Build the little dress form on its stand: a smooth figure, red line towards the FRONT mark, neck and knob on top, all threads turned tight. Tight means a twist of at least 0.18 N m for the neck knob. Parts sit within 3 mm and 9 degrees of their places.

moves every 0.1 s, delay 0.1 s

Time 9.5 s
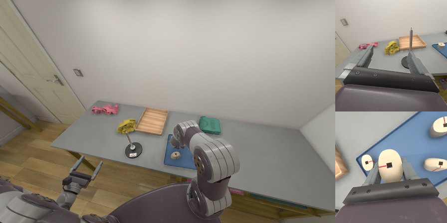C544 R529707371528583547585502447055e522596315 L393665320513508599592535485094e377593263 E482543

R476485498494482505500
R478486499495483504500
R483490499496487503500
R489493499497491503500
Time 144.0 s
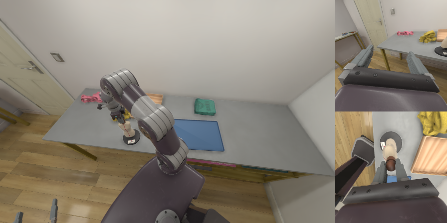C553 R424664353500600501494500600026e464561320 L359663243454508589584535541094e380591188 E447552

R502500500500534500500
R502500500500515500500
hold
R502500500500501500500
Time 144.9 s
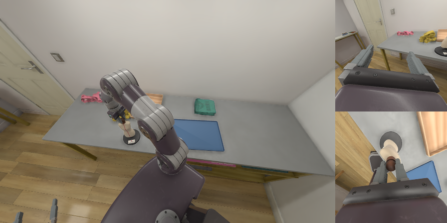C553 R424664353501600500544499590032e464561320 L359663243454508589584535541094e380591188 E447552

R501499500500454500500
R501499500500446500500
R501499500500444500500
R501499500500444500500
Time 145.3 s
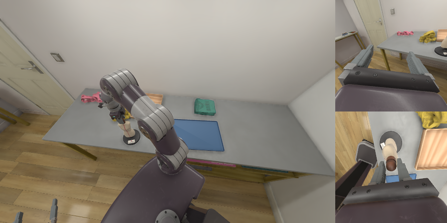C553 R424665353501600501488500599034e464561320 L359662243454508589584535541094e380591188 E447552

R501499500500444500500
R501499500500444500500
R501499500500444500500
R501500500500444500500
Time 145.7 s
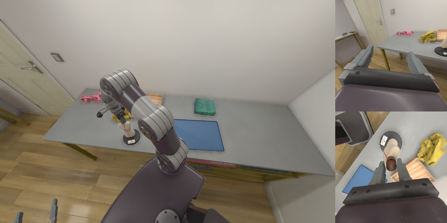C553 R423664353500600501418500557034e464561320 L359662243454508589584535541094e380591188 E447552

R501500500500444500500
R502499500500444500500
R502499500500444500500
R501499500500444500500
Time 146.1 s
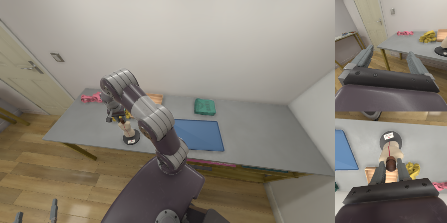C553 R424664353499600501402500478034e464561320 L359663243454508589584535541094e380591188 E447552

R501500500500444500500
R501499500500444500500
R501499500501449500491
R501499500501470500500
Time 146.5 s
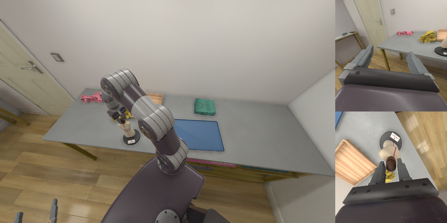C553 R423664353499600500451499413034e464561320 L359663243454508589584535541094e380591188 E447552

R502500500500497500500
R502500500500525500500
R502500500500545500500
R502500500499554500500
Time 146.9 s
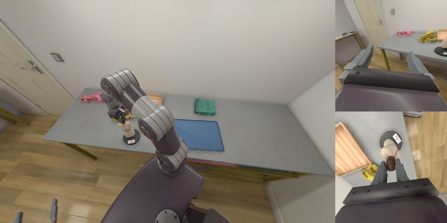C553 R423664353499600501460500408026e464561320 L359663243454508589584535541094e380591188 E447552

R502500500499556500500
R502500500500556500500
R501500500500555500500
R501500500500555501500
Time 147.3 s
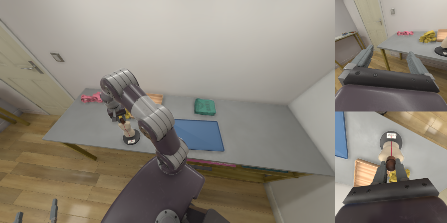C553 R424664354500600501406500466026e464561320 L359663243454508589584535541094e380591188 E447552

R502500500500556501500
R502500500500556501500
R502500500499555500500
R502500500499555500500
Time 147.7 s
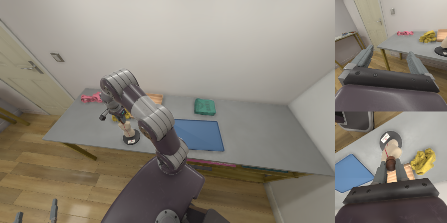C553 R424664354500600501411499546026e464561320 L359663243454508589584535541094e380591188 E447552

R502500500500556501500
R501500500500556501500
R501500500500555500494
R501499500500555500500
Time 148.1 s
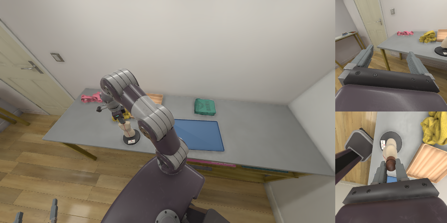C553 R424665353500600500473500596027e464561320 L359663243454508589584535541094e380591188 E447552

R501499500500552500500
R501499500500535500500
R501499500500516501500
hold
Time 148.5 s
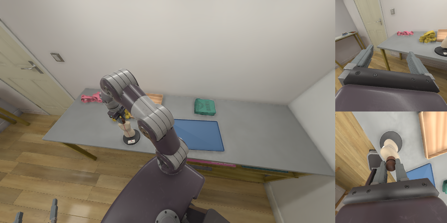C553 R424665353501600500541500591026e464562320 L359663243454508589584535541094e380591188 E447552

R501499500500502500500
hold
hold
R501499500500497500510
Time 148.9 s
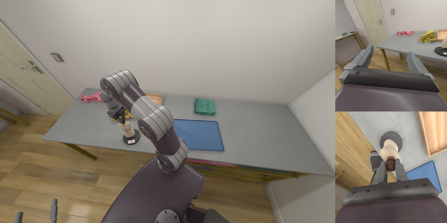C553 R423665353500600500545500589026e464562320 L359662243454508589584535541094e380591188 E447552

R501499500500491500508
R502499500500474500500
R502499500500461500488
R502499500500472500500
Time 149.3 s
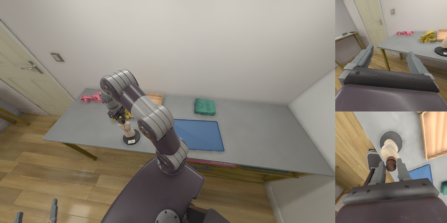C553 R424665353501600500528500596034e464562320 L359663243454508589584535541094e380591188 E447552

hold
R501499500500501501500
R501499500500507501495
R501499500500523500500
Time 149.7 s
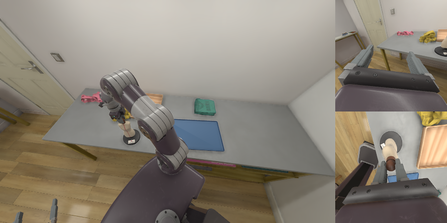C553 R424665353500600500504500600026e464562320 L359663243454508589584535541094e380591188 E447552

R501499500500538500500
R501499500500531500500
R501499500500515500500
hold
